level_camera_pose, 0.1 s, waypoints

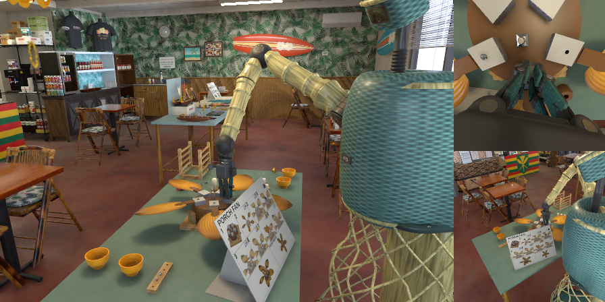R -15 598 1382, 0 100 -1, 54 1 84, 9. Base. Camera 1491, -1 27 96, 100 2 0
R496649596500600499554501584009 B500500500

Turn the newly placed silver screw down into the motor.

R498649597501600499586500551000
